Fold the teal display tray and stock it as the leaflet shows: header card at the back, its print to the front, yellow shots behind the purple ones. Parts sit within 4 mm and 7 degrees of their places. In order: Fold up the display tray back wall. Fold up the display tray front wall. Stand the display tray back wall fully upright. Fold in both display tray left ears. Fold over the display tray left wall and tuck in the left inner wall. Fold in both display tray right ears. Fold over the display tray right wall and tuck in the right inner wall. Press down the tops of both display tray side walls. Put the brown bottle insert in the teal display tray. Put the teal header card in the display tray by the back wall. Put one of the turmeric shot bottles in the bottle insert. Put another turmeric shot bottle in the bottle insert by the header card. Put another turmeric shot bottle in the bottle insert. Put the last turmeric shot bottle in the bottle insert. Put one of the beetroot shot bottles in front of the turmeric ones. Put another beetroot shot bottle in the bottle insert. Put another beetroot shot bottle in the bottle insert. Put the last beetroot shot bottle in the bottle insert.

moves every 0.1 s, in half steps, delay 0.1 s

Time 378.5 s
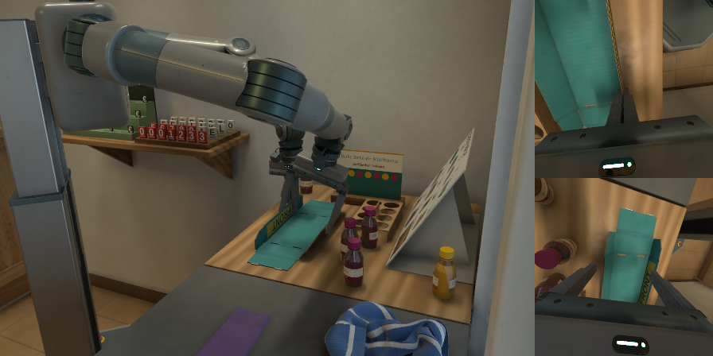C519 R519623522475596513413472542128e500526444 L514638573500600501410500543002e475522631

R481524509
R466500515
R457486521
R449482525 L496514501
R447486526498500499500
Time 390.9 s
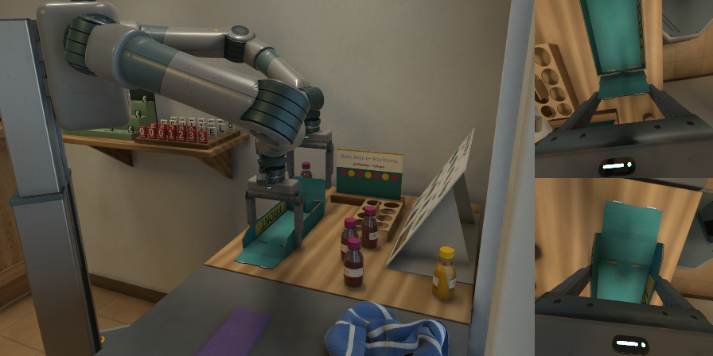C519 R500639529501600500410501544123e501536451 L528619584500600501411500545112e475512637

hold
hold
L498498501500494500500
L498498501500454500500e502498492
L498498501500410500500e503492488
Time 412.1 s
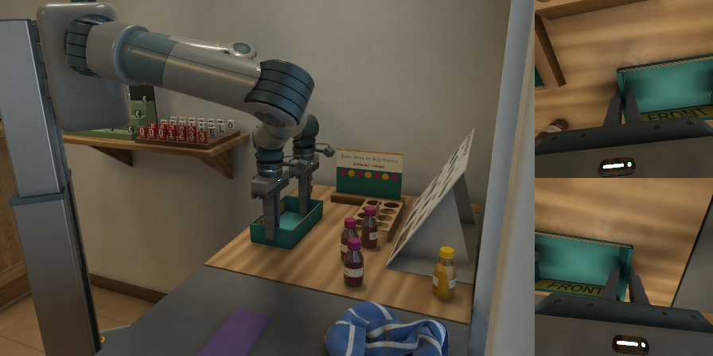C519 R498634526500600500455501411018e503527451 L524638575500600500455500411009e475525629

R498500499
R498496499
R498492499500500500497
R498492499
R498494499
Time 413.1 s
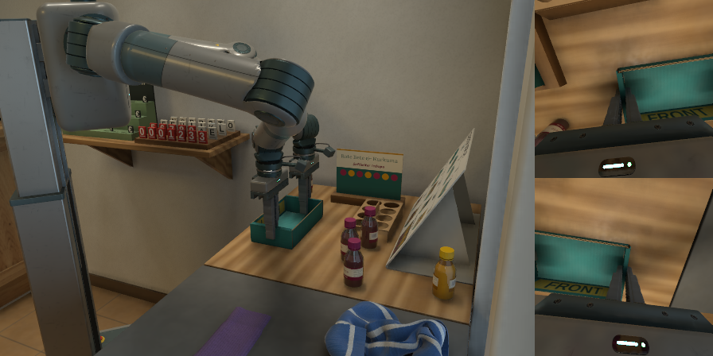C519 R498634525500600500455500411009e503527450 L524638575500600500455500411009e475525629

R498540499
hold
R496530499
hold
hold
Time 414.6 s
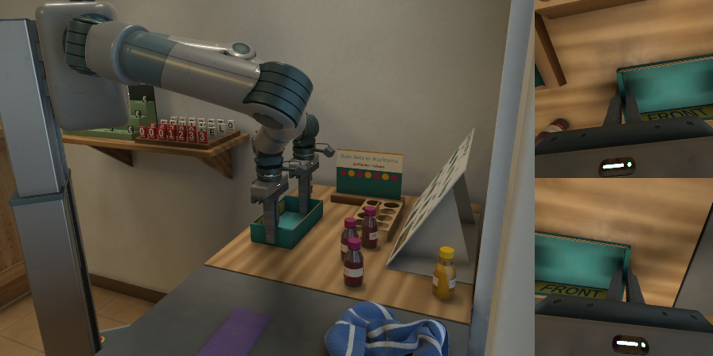C519 R498637525500600500455500411014e503529451 L524638576500600500455500411014e475525628

L498496501
R498496501 L495494503
R498468501 L497470503
R499432502 L498440501
R499410504498500501500 L499418502502500499500
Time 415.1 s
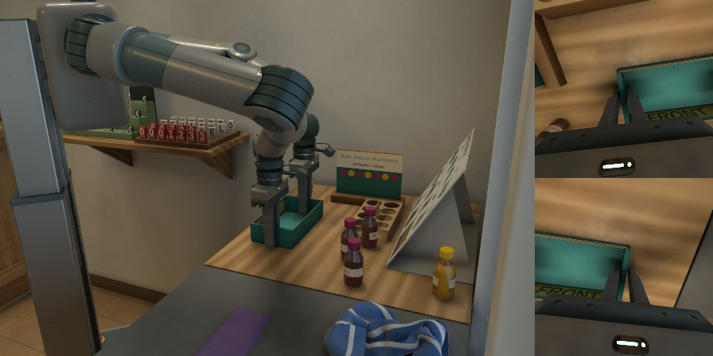C519 R498638525499600500455500411020e503529451 L524637576500600500455500411020e475524629

R498408501493500502500e512446508 L498416501507500496500
R491434493481500509500 L500438508519500491500
R489464487471500515500 L504466516529500485500
R490498485473500513500 L506498516527500487500e507502462
R494518492 L503518511
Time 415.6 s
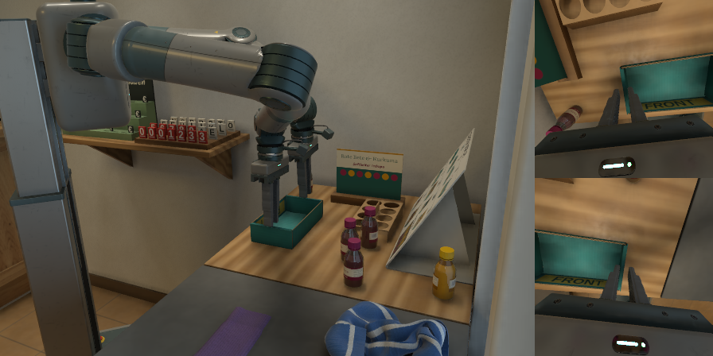C519 R497623524496600492455491411020e506520453 L525623577505600508455510411020e476512629

R497530497493500504500 L500530506
R496532499 L498532501
R496528499 L498530501
hold
hold
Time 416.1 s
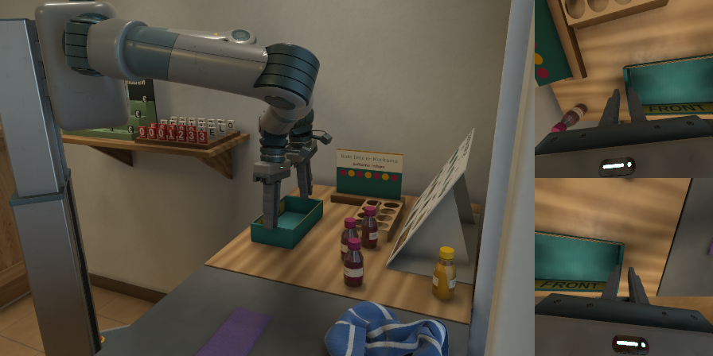C519 R497626523493599485455483412019e507521458 L525626578508598516456518412019e477515626

hold
R496518499 L497518503
R496508499 L497508503
R496504499 L497506503
L497504503
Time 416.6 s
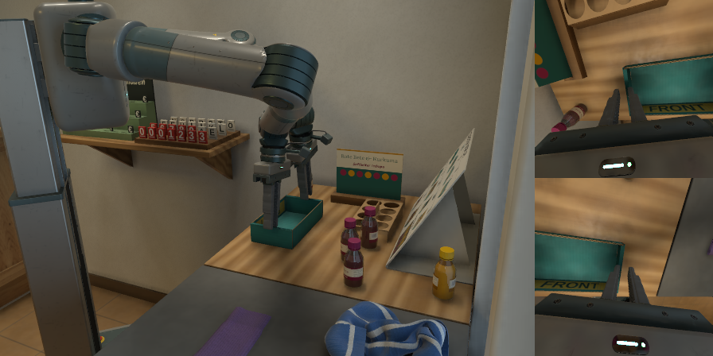C519 R497626523493599485455483412019e507522458 L525626578508598516456517412019e477516626

hold
R496504499
hold
hold
hold
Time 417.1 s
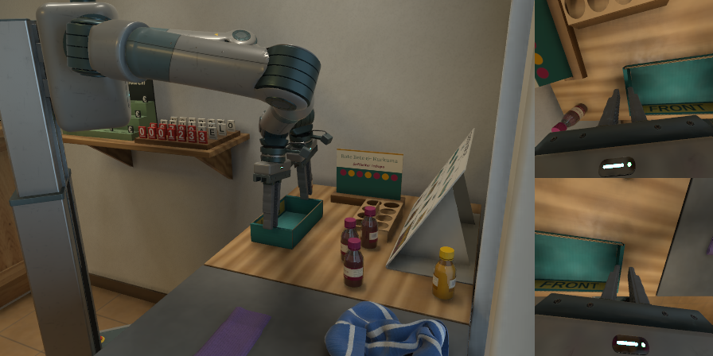C519 R497626523492598485456483412020e507521458 L525626578508598516456517412020e477515626

R496494499 L497494503
R504482501500504500500 L503480503
R539476509503522503500 L530454504495502494500
R581474521509542505500 L562428508493502490500e502466509
R613482528515562506500e497490489 L588416511490502485500e497462510
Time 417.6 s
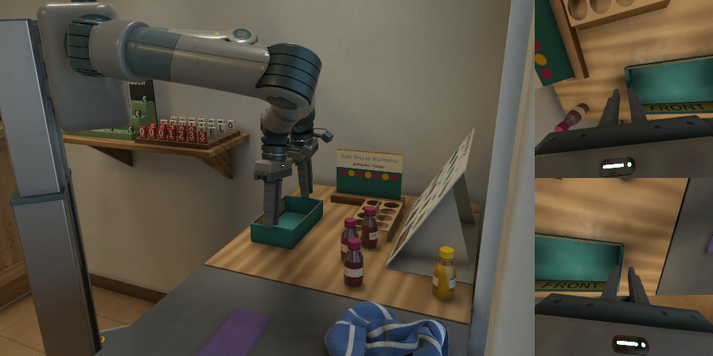C519 R499624523491598485453483414020e507520457 L527623578508598515456517412020e477514627

R630488533517574505500 L603414511488502482505e501468504
R636490535520580504500 L609414513489502480500
R636494539520582502503 L609414513487504480507
R638492542521582500500 L609414513487504480500
R639490544521584498500 L609414513487504480500
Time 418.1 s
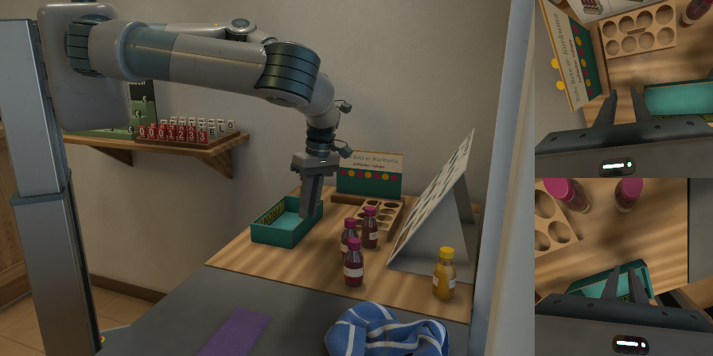C519 R524621530484599503417488446023e507520455 L548606580520598507456516412032e476506629

R641490547521584493500e507518527 L609414513487502480500e502494478
R640490549521584492500e511516534 L602420513488502482500
R638488554520584489500 L572442510492502485500
R636486564518582487503 L536468504
R625484578515580485500 L512486503499500496500
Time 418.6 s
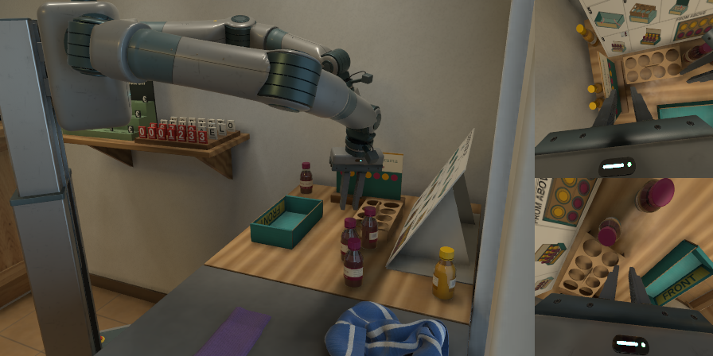C519 R554620539495597525400494501023e508523460 L569590582532595499456514411032e477504627

R610484588513572485500
R572488569510550488500
R536492540 L496498501
hold
hold
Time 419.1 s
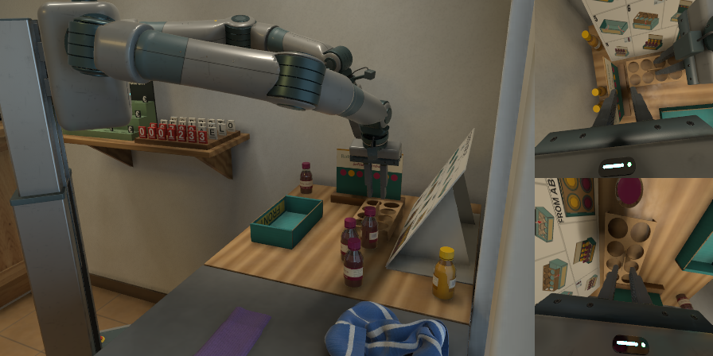C519 R574617553514594531410499543026e511524472 L571588583533594498456514411032e477504627

hold
hold
hold
hold
hold
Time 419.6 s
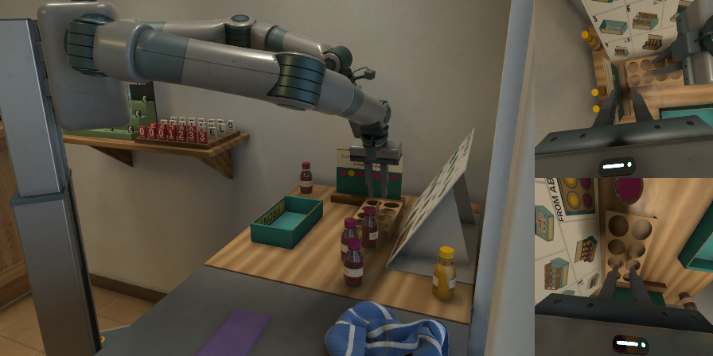C519 R575617553515594531410500544026e511524472 L571588582534594498456514411032e477504626

hold
hold
R498498501
L494498500
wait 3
R496538499
R496574499
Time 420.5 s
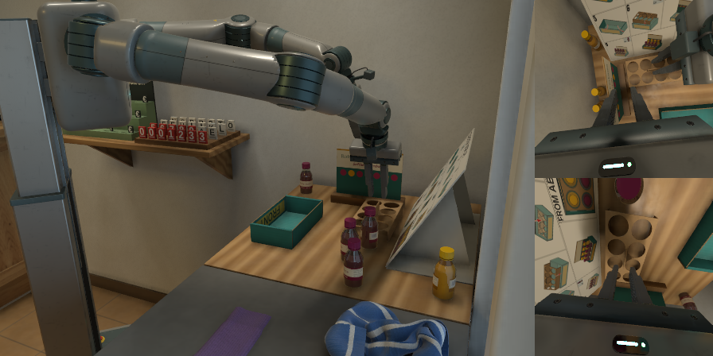C519 R575618554515594531410500544026e511525472 L571588582534594498456514411032e477504627

R494580498
R498552501
R498524501
hold
hold
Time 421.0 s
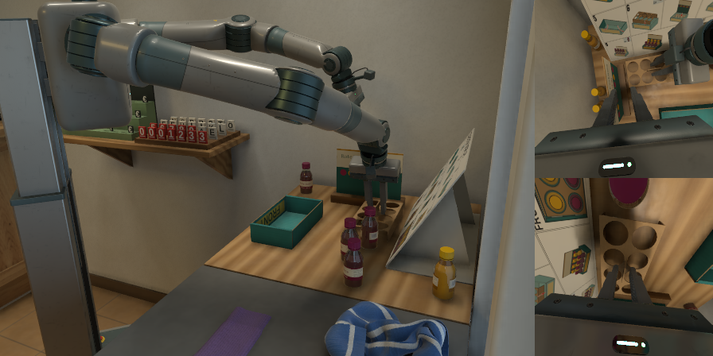C519 R574630553515594531410500544026e510532475 L571588582533594498456514411032e477504627

hold
R498498501500500500474
hold
hold
hold
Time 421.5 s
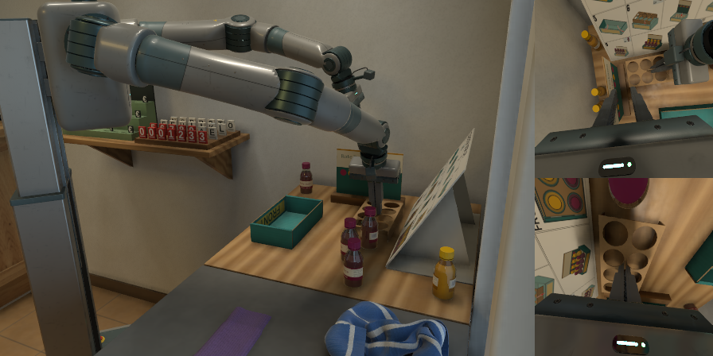C519 R574630553515594531410500544002e510532475 L571588582533594498456514411032e477504627

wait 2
R496452501
R496410501e510446486
R498374499498500499500
R494366498
R493362496496500501500
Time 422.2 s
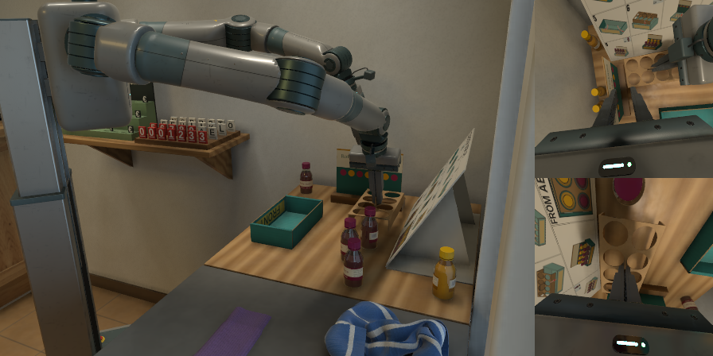C519 R574619553516594531410500544002e511525472 L571588582533594498456514411032e477504627

R486366490496500501500
R470384468494500500500
R450412448494500500500
R426456431494500500500
R408494428494500500500
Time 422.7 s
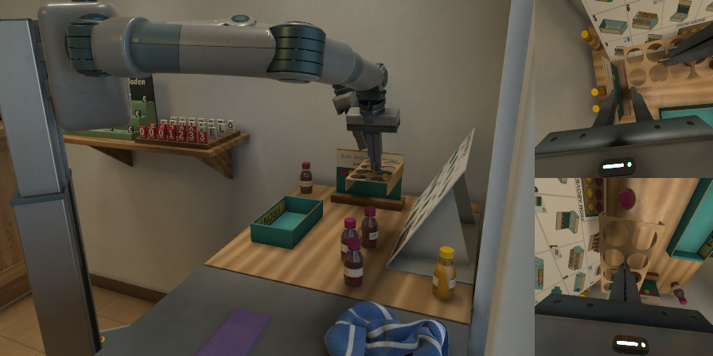C519 R571594549516595528410502544002e510510463 L571588582533594498456514411032e477504627

R391518439494500500500e468492424
R377526456494500500500
R369524477494500500500
R365522492494500500500
R367524507494500500500
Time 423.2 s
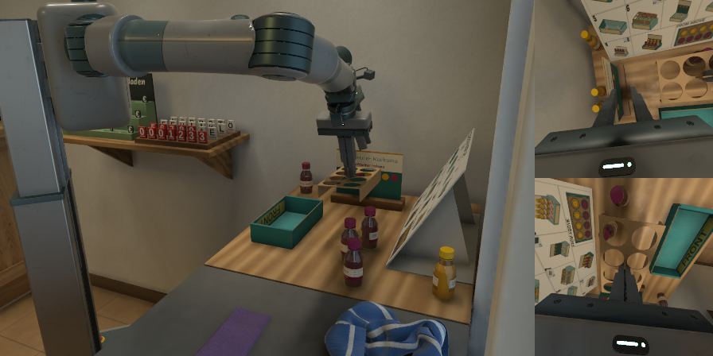C519 R549596537517596524411505544002e503508447 L571588582533594498456514411032e477504627

R369526521494500500500
R375532537494500500500e516520532
R381536551494500500500e526524553
R389540566e533532574
R401542569
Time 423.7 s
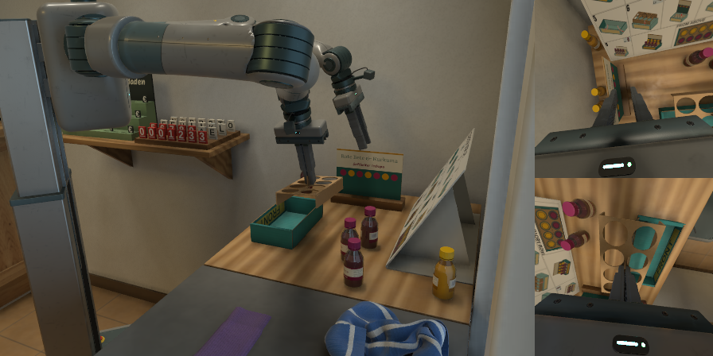C519 R523602542518597519411507544002e504511448 L571588582533594498456514411032e477504627

R431530553
R460516530
hold
hold
hold
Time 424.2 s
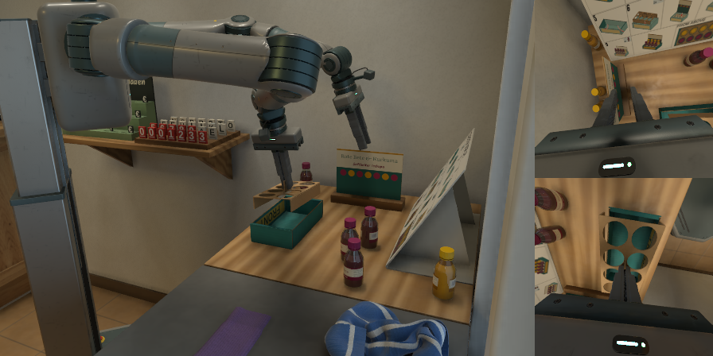C519 R510608551517597518411508544002e508516459 L571588582533594498456514411032e477504627

hold
R493498504500504500500 L510498530488500505500
R488502505498506499500 L521500556481500509500
R488520505498506499500 L528516570478498510500
R493536504 L523536563481500507500
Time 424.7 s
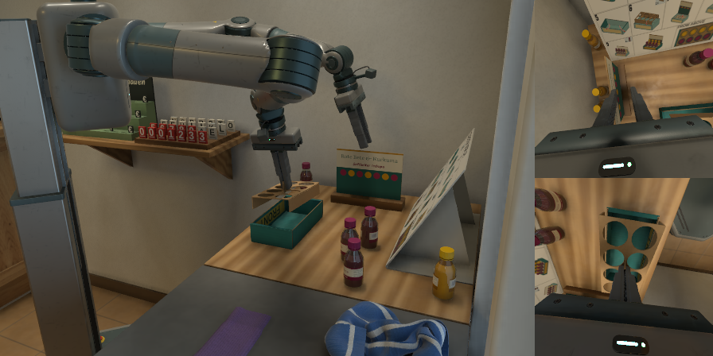C519 R509608551518597518411508546002e508517459 L573588586531595494456509411032e477506628

R498536501 L513562541
R498524501 L505576520
R495510509 L498568506
R493502519502500499500 L495548503500498500500
R493502517504500499500 L495526503
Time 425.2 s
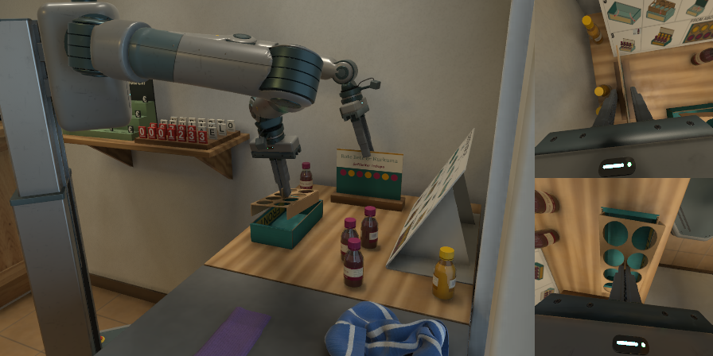C519 R509614552518597517412508547002e509521461 L576600594528595486456500410032e476518626

R495508509510500501500 L497512503500498500468
R496526499518502503500e482520462 L496504501
R498544491524502503500
R497562489
R496570493512500501500 L494496500
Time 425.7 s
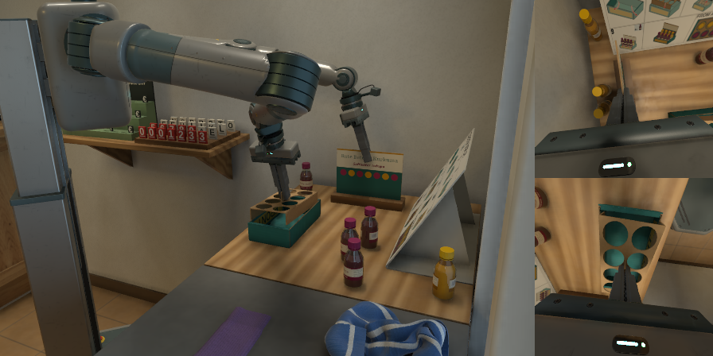C519 R508618553517595525412503548002e506525457 L577604594528595486456500410002e476521623

R494560498
R496542501
R496522501
hold
hold
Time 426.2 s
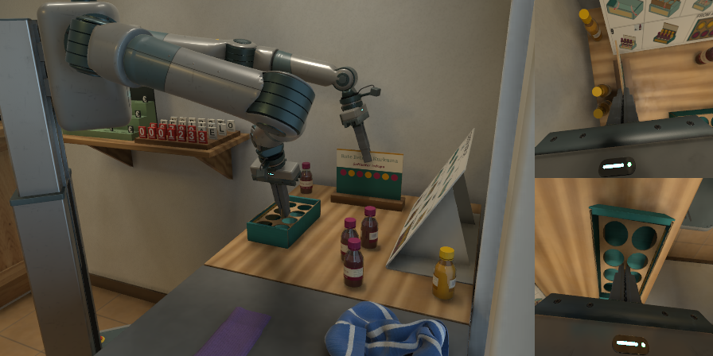C519 R508629552516594530412500548002e503533454 L576604594528595486456500410002e476521624

hold
R498500501
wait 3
L493496502
hold
L493496502
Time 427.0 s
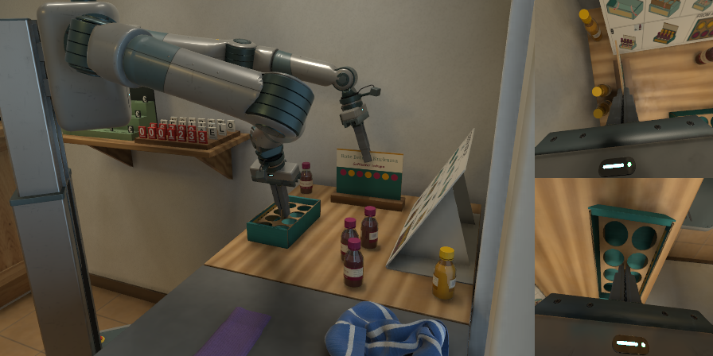C519 R508629552516594530412500548002e503533454 L576604594528595487456500410002e476521623

hold
hold
R498500501498500499524
hold
hold
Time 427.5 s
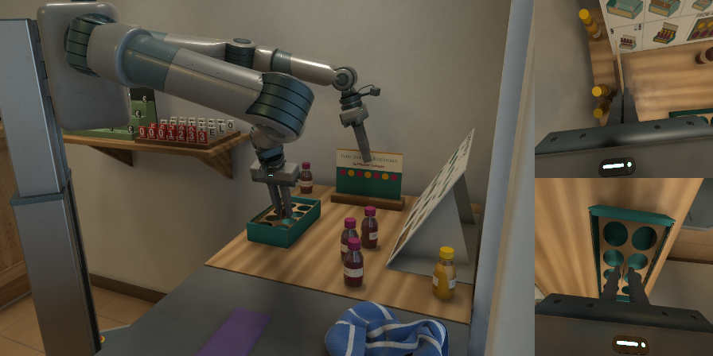C519 R508629552517594530412500548026e503533454 L576604594528595487456500410002e476521624

hold
R498490499 L494490500
R507456490499498502500e505462489 L492452500
R518420474495492503500e505428474 L489412495500506500500e502442523
R534404447488478505500e504396464 L476384483500528500500
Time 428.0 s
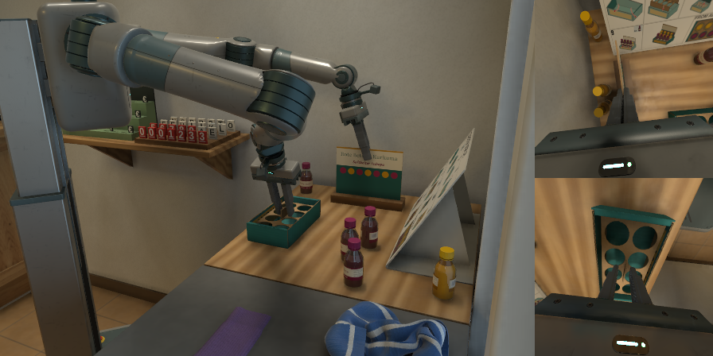C519 R509626551516594530412500547026e503532454 L576600594528595487456500410002e476520625

R547414422479462508500e500394465 L458382465499554502500
R561434403474452509500e495404467 L433414443501572502500
R570452393470446510500 L416452424501580502500
R576466389469446508500 L402490414503582503500
R579474385467444505507 L396512407503582503500
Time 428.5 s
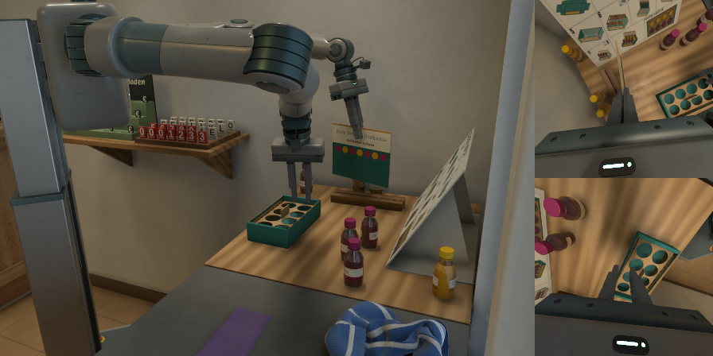C519 R520612534504598517402501521026e503512446 L566583583520596478424501435002e475506634

R581478384468444503500 L393518409503582503500
R582480382466444501507e501468504 L389516410501582502500e503512490
R584480383466444496500 L389506410501582502500
R588480384467444493505 L386496413502582501500
R590482384467444491500 L385492415504582501500
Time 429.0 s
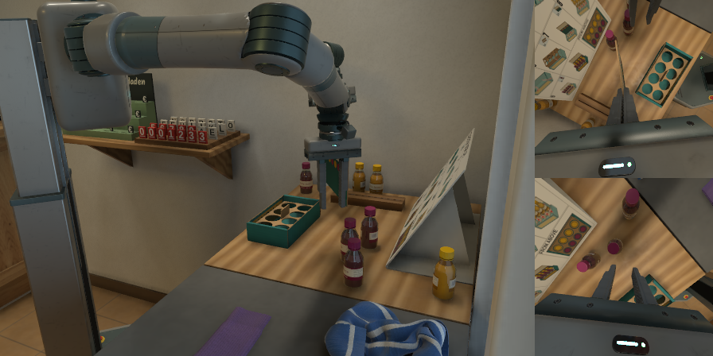C519 R538608510501600495402500481043e502504444 L544586564504596474401501488002e475508636

R592482383468444489503e500492500 L385492417504582501500e508500465
R593482385469444485500e496486493 L386496417504576501500e509498461
R595482386470444483500e491486487 L391498423502568501500e508500459
R597482388472446482500e487494480 L422498446502546501500
R598484391473446480500e482514470 L454498472500526500500
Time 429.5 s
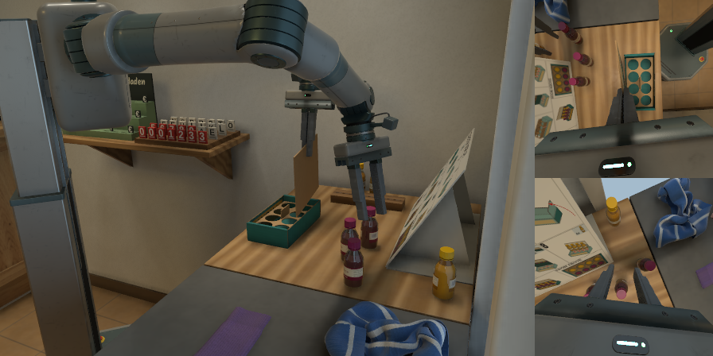C519 R558605486515596478417500444046e500501442 L522585547490597478409500542002e476507630

R605486397476446476500e480522467
R609490404478446475500
R613496412480450476500
R610500421483456479500
R581500449490470485500
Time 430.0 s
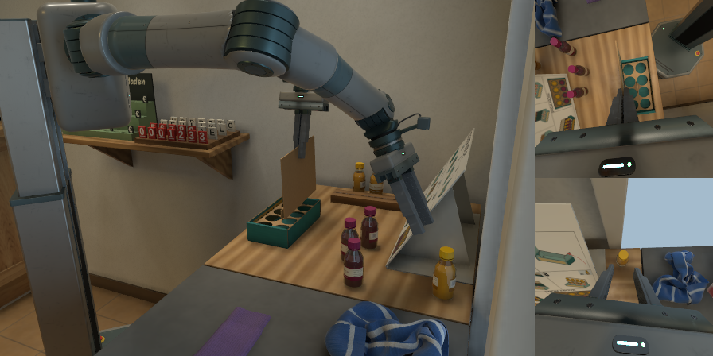C519 R580603465539588473443500418046e496503435 L518585545488597479412500548002e477507628

R545498473495484490500
hold
L497498503
hold
hold
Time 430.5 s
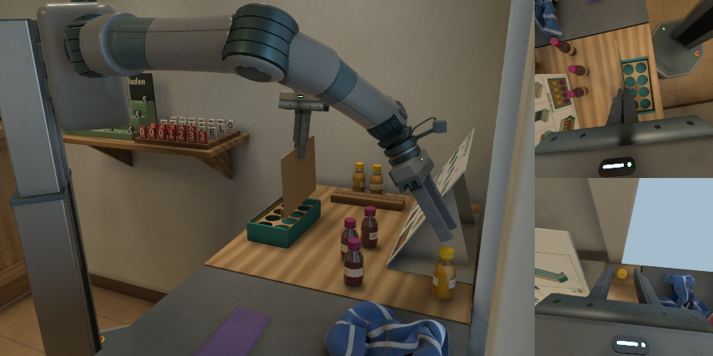C519 R589604460546585474452500412046e496505434 L518585545488597479412500548002e477507628

hold
hold
L500500500
hold
hold
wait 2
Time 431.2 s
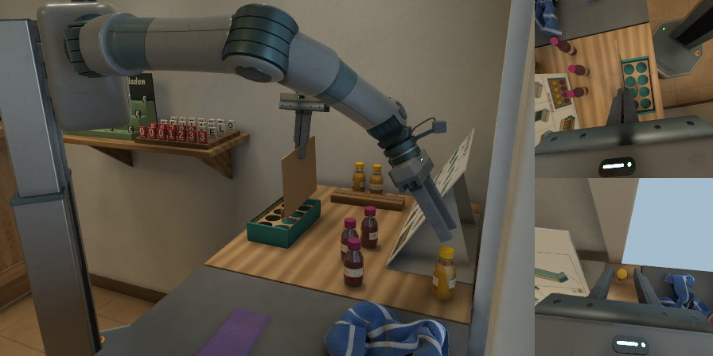C519 R589604460546585474452500412046e496505434 L519585545488597479412500548002e477507628

R499540502500498500500 L499522502
R501578502 L501544504500498500500
R501582502 L501546502
R501554502 L502530501
R498522501 L497512495
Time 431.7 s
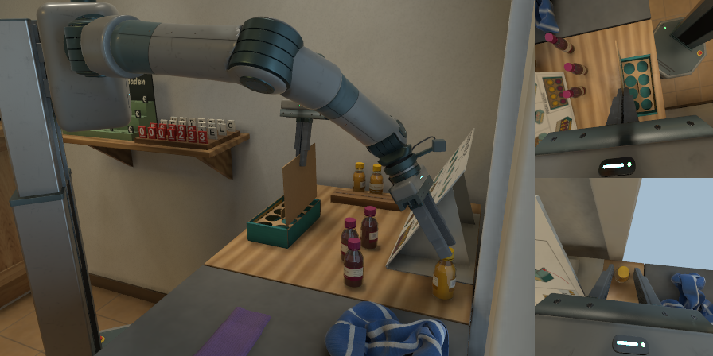C519 R589614460546585475452500412046e497510437 L519591545488597478412500547002e477511628

R496506501501500498479 L493502490
L499504496493500502500
L507510506488500505500
L516510511488500507500
L516508509
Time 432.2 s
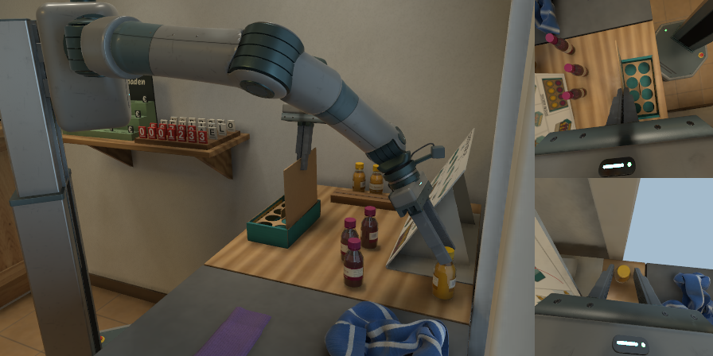C519 R589616460547585475452500412046e498512437 L520594544487596475412500547002e477514627

L512506503
R496496501 L504510501
L499528502e498514491
L497542503
L494544505
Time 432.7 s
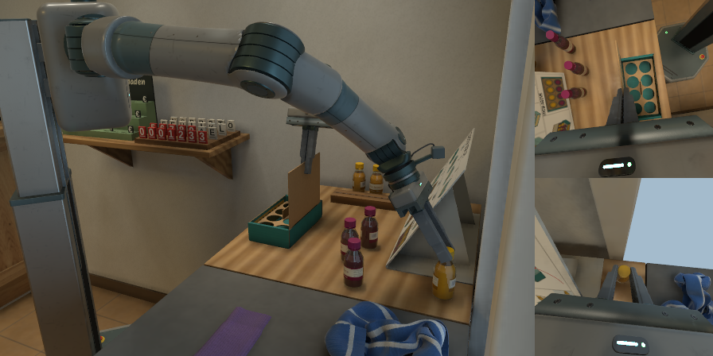C519 R589617460547585475452500412027e498512437 L522597545485595473412500547002e476517627

L493550509
L494550507
L497524503498500499500
L496510501
hold
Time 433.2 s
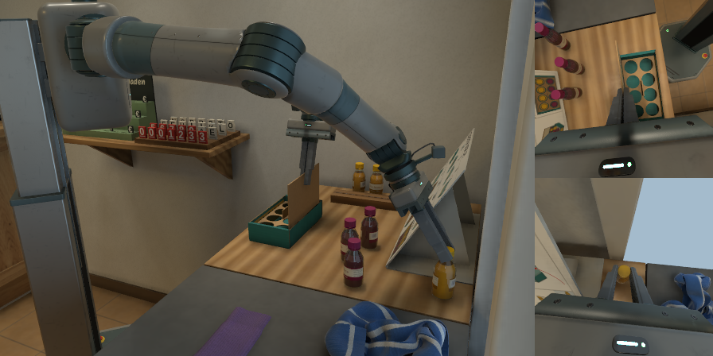C519 R590617460547585474452500412027e498512438 L522605546485595472412500547002e476522627

hold
hold
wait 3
R496494501
hold
hold
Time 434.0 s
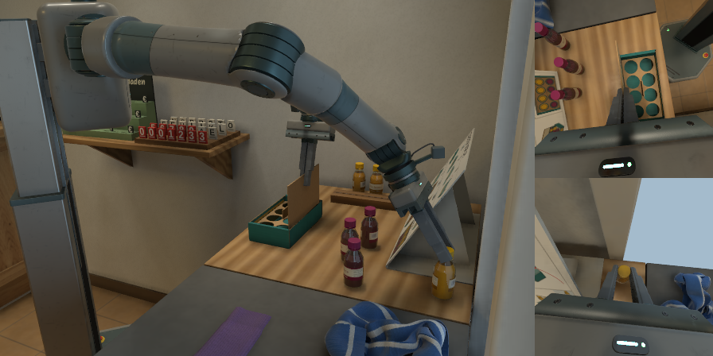C519 R589617460547585475452500412027e498512437 L522605545486595473412500547002e476522627

hold
L496498501500500500524
hold
hold
hold
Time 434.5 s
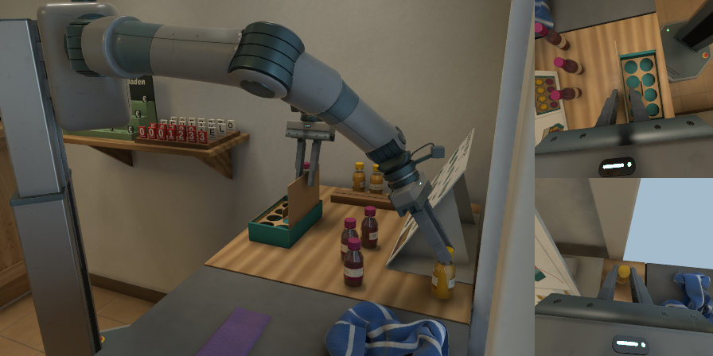C519 R589616460547585475452500412027e498512437 L521605545485595473412500547026e476522627

R494488505 L498490501
R479456515 L502454507500494500500
R458422530e486458477 L508414515498484499500e501450525
R433400543e477448471 L522396533496460501500e496442551
R416400555 L535406554493438502500e491446568
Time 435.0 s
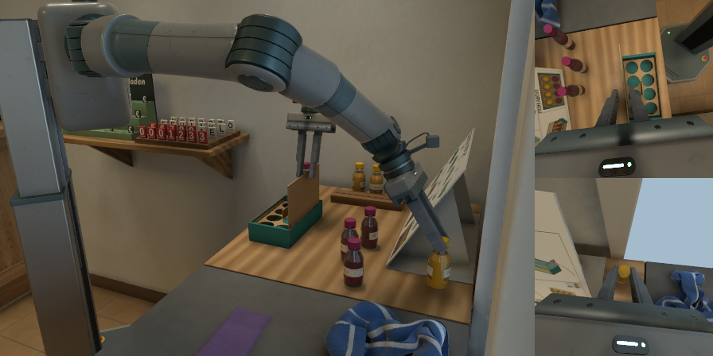C519 R586609463547585475452500412027e496509435 L523597546487595472410500543026e476519628

R405408564 L550440573491424502500e484466579
R400416567 L565470585491418502504e480482576
R398424571 L573492592489416501500e476498574
R398428573 L579498595490416499509e477500566
R396432578 L580498598490416497500e480494557
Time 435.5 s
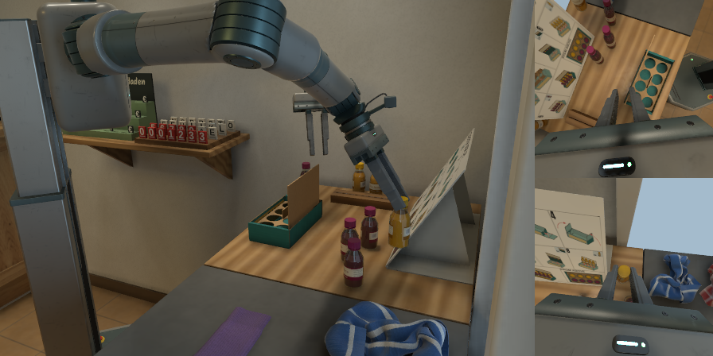C519 R567592476547585475453500412027e491500429 L535588562504593463401500489026e472511645

R397434583 L581496600490416497507
R395442589 L581494600491414495500
R397446591 L583496601491414493505
R400452594 L583498601493414494500e490484520
R401454598e544472571 L581502602494416492500
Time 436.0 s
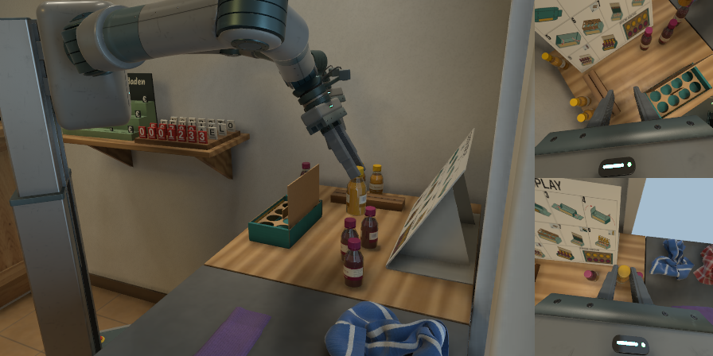C519 R546579493547585475452500412027e493494432 L553588583528590468425500434046e468509656

R401458598e548470585 L576512603494416492500
R400456600e551466596 L571524606496414491500
R398458600e551468604 L565540606496414491500
R398458600e550466616 L558552602499414489500
R398460600e546466628 L549566597499414489500
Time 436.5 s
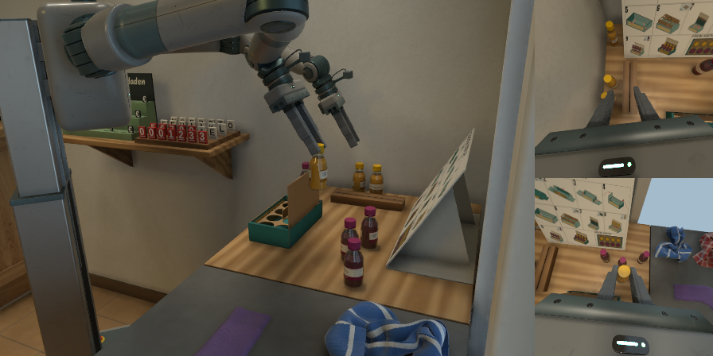C519 R526571513547585475452500412027e502488448 L568593604547587488476500403046e468507657

R400462602e543468639 L539570588501418490500
R400472602e538474648 L523554563500442492500
R401490598e529468658 L511528534502468494500
R418534576e523488646
R440576549e522530612
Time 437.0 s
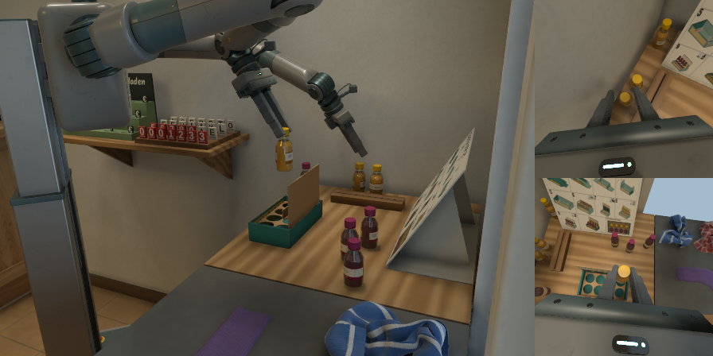C519 R507566533547585475452500412027e511481476 L575604618552585510519500402046e470514650

R471612513e523574557
R498628487e518600516
R513632470e513610483
R516626465e507612467 L497498497
R512588474e503584470
